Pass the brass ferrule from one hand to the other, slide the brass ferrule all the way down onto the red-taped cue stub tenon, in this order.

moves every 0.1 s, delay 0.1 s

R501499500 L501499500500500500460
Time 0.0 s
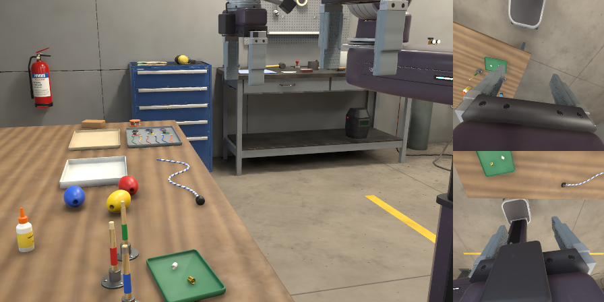C515 R509520467501600500457500590094e547405478 L543507397500600500542500409094e591401400

L496506502500496500460
L489516504500489500460
L483524506500484500462
L481527506500482501500
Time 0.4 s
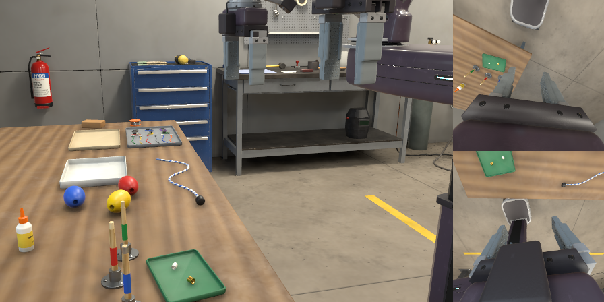C515 R509520467501600500457500590094e547405478 L539511398500600500552500414039e587403400

L481527507500481501500
L481527507500481501500
L481527507500481501500
L481527507500481501500
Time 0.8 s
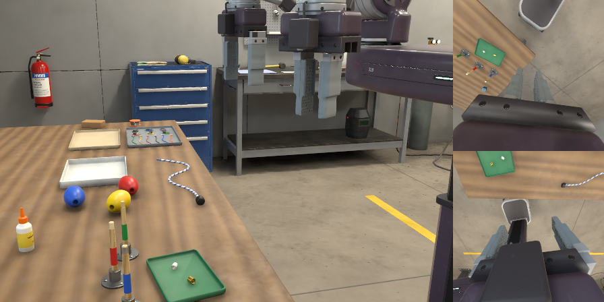C515 R509520467501600500457500590094e547405478 L530523401500600500573500432026e574411401

L481527507500481501500
L480527506500481501500
L480527506500481501500
L481527506500482501500
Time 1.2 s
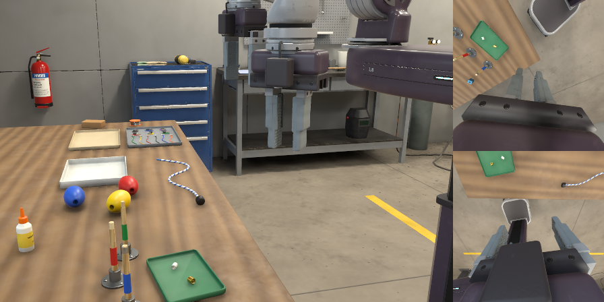C515 R509520467501600500457500590094e547405478 L520537404500600500591499458026e559423403

L481527507500482501500
L481527507500481501500
L481527506500481501500
L481527506500481501500
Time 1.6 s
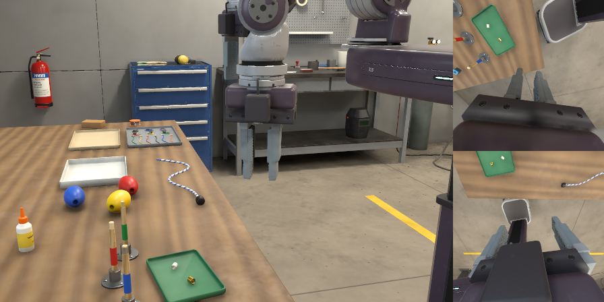C515 R509520467501600500457500590094e547405478 L512547407501600500598499481026e552432404

L481527506500481501500
L482526506500481501500
L483525506500482502500
L484524505500482502500
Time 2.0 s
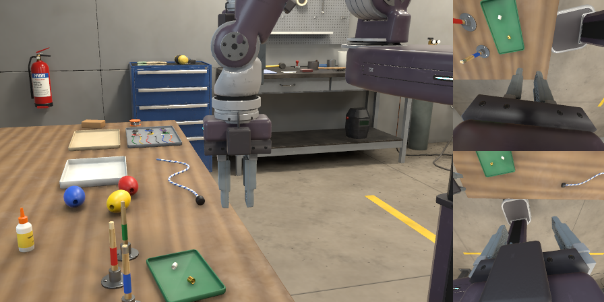C515 R509520467501600500457500590094e547405478 L504559410501600500600499509026e545445406

L484526505500481501500
L483530505500481501500
L483533505500481501500
L484534505500481501500
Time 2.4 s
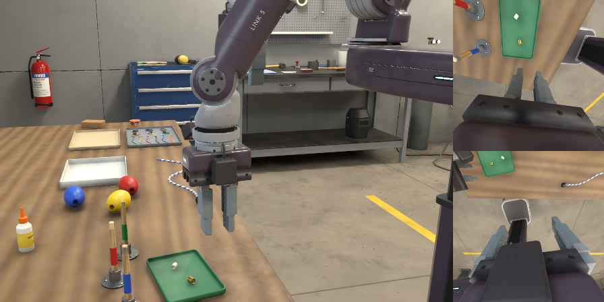C515 R509520467501600500457500590094e547405478 L495573412501600500592499539026e539463408

L487532504500482501500
L488531504500482502500
L491526503500485502500
L494518502500489501500
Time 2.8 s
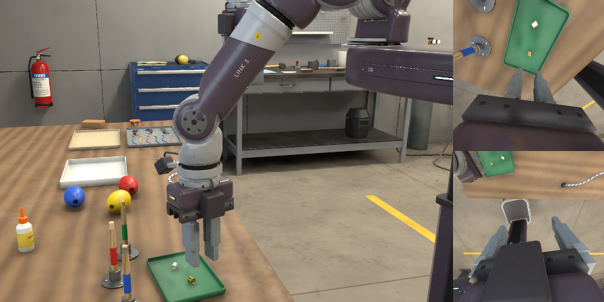C515 R509520467501600500457500590094e547405478 L490585414501600500580500559026e538477408

L497510501500493501500
L499504500
hold
hold
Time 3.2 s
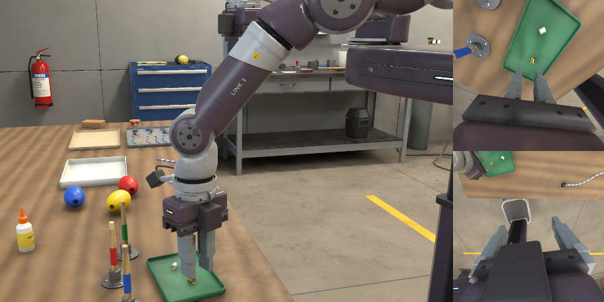C515 R509520467501600500457500590094e547405478 L488589415500600500575500566026e539485409

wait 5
L502498499
hold
hold
L501500500
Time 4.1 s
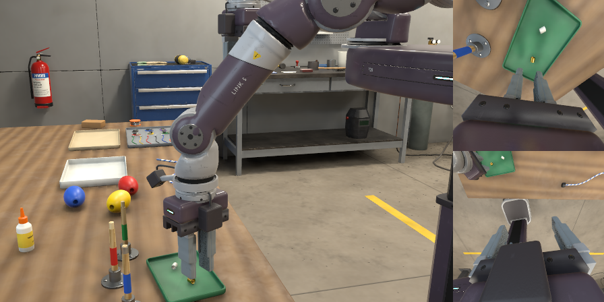C515 R509520467501600500457500590094e547405478 L489589414500600500575500566026e538484409

L501506504501498500500
L501513507501497500500
L501515506500497501500
L501513503
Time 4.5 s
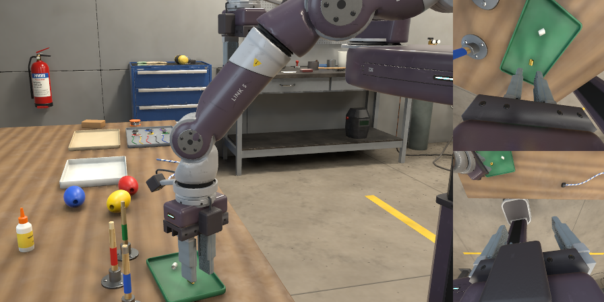C515 R509520467501600500457500590094e547405478 L489593416501600500573499568026e539490410

L501509500
L501505499
L500502499
hold
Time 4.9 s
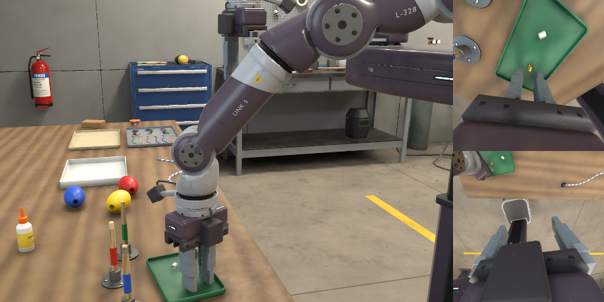C515 R509520467501600500457500590094e547405478 L488597417500600500573500569026e540494410

hold
L502499500
hold
hold
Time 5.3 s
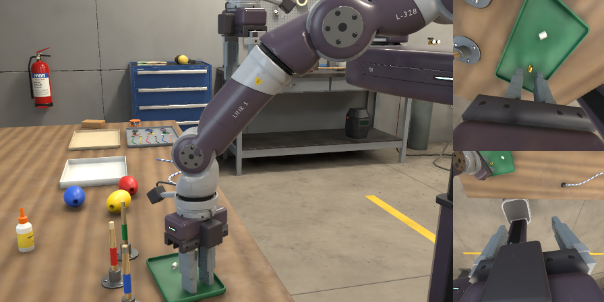C515 R509520467501600500457500590094e547405478 L488597417500600500573500569026e540494410

hold
L501499500500500500474
hold
hold
hold
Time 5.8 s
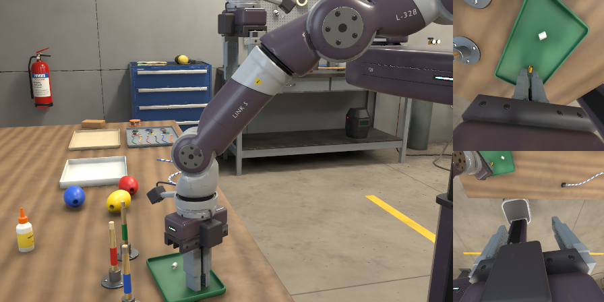C515 R509520467501600500457500590094e547405478 L488597417500600500573500569009e540494410

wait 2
R495506490494501501460 L501485500503501502500
R488513480487503502460 L501470500505503503500
R484516475484504502460 L502461501507503504500
R482516474483504503468 L505461502509504505500
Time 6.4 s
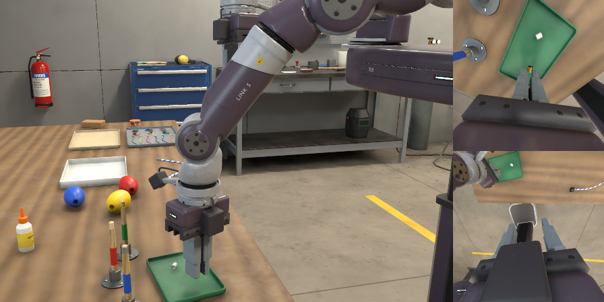C515 R505525460499599485460513591045e541408478 L488587417495600506575500566009e538480408

R482516474482504504500 L505467503511505506500
R482515475482504504500 L505475502513506507500
R482515475482504504500 L506479502514506509500
R482514474482504504500 L506479502514506509500
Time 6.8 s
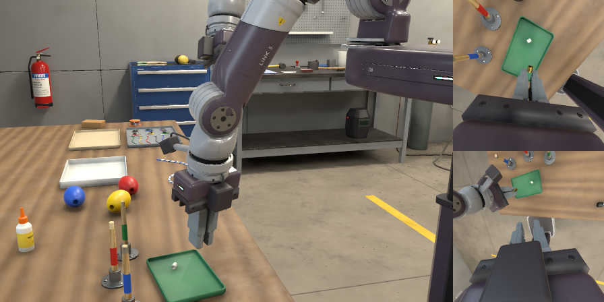C515 R497532449494592462465534587022e533418478 L490576419485596524580497560009e540465402

R482514475482504504500 L506478502514507509500
R484513476482504503500e490518502 L507478503515507509500e506487482
R487513477482505503500 L507477503515506509500
R489514477482504503500 L507477503514506510500
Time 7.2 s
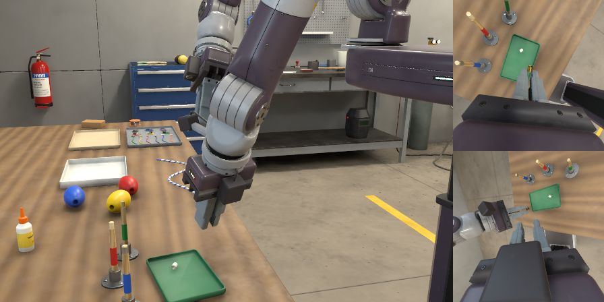C515 R490538440489581443468551579022e528427478 L492568420477588542585497553009e543460397

R495515477483504504500 L507477503514506510500
R501516478485504504500 L507478503513506509500
R504513482488503503500 L506482502511505506500
R504508488491502502500 L505487502508504504500
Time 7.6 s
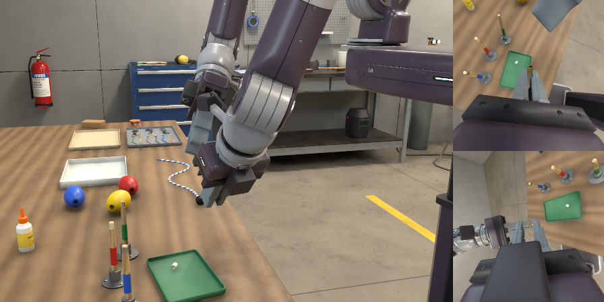C515 R488545430483566427469567568022e522440478 L494559421470575559589500545009e546457391

R503503494495502501500 L503493501505502503500
hold
hold
L501499500
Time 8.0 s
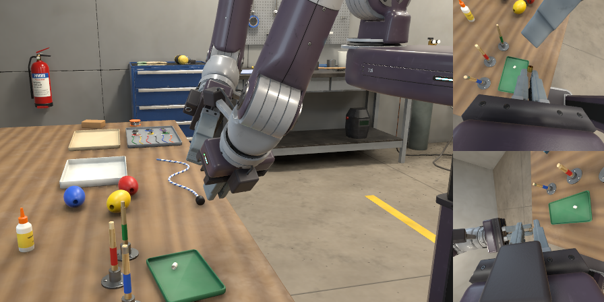C515 R489546428481561423470571564022e521445477 L495557421470570564590500543009e547457388

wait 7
R502499500
hold
hold
hold
R506507492
R510515485
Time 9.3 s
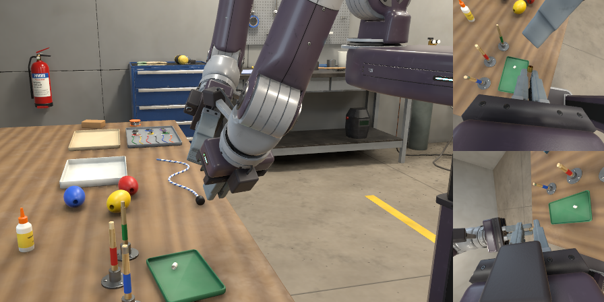C515 R489546428481561423470571564022e521445477 L495557421470570564590500543009e547457388

R510516484
R507512487
R506508492
R504505496
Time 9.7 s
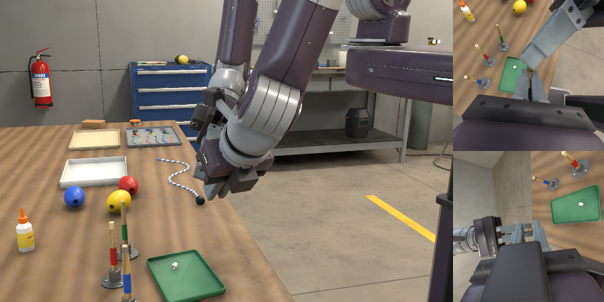C515 R492553422481561423470571564022e521450472 L495557421470570564590500543009e547457388

R503502498
hold
hold
hold
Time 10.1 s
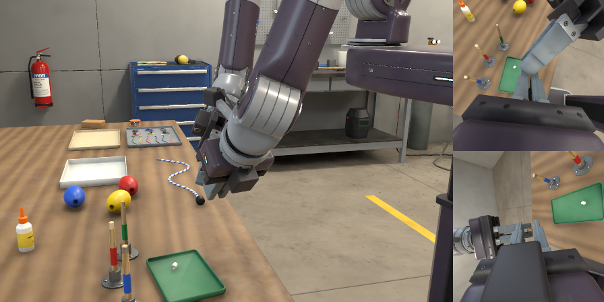C515 R493554421481561423470571564022e521452471 L495557421470570564590500543009e547457388

R501499500500499500478
hold
hold
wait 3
L501499500500500500515
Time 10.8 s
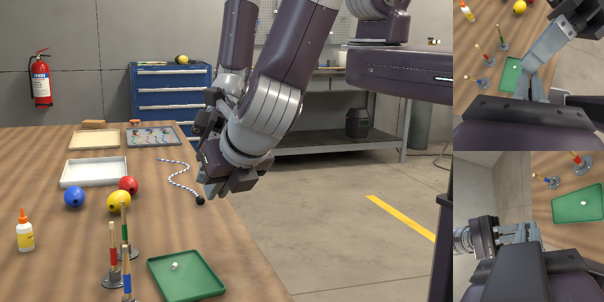C515 R493554421481561423470571564009e521452471 L495556421469570564590500543009e547457388

hold
hold
hold
hold
hold
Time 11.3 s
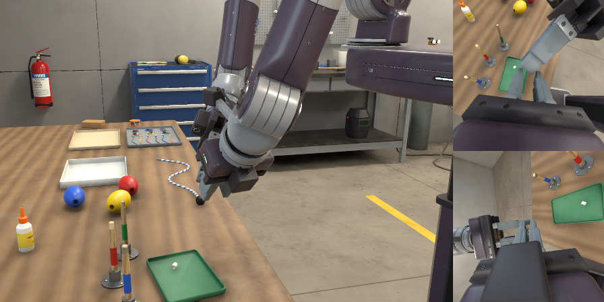C515 R493554421482561423470571564009e521452471 L495556421470570564590500543024e547457388

R493497503504499505500 L505496493
R484497506508497510500 L509492485499500500500
R478500503511495512500 L513490481498500499500
R475505499512495513500 L515489480496500498500
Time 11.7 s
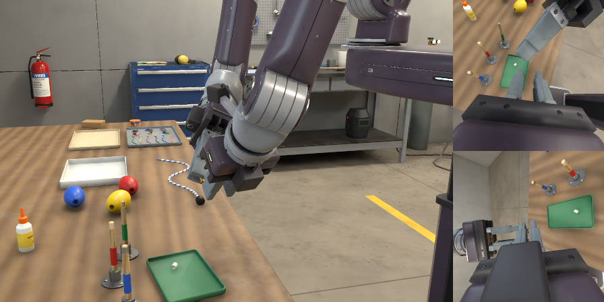C515 R488554423478565427461563567009e522450471 L497555417470571564590500543024e548455386

R472507497512495514500 L515490482492501496500
R470508497512495514500 L515492483489501495500
R469508497512496514500 L516492485488500494500
R469508497512496514500 L516492485488500494500
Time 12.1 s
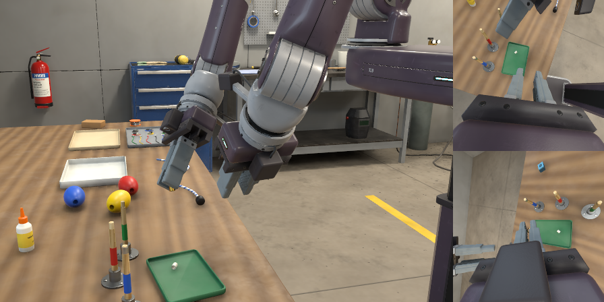C515 R476558421471572437445541572009e521453468 L503551409474580555590500543024e551446384

R470508497512495514500 L517491485488500494500
R471507497511495514500 L516491485488500494500
R470507498511496513500 L515492486489501495500
R470508499510497512500 L513494488491501496500
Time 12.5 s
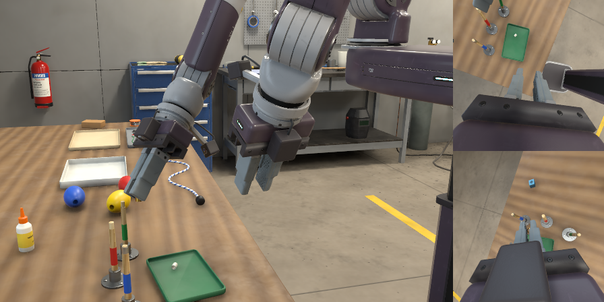C515 R462561420460574446433517572009e520459465 L510548402481590540590500543024e555437386

R477506499508497510500 L510495491493500496500
R484503499506498507500 L508496494494500497500
R492501500503499504500 L505497497
hold
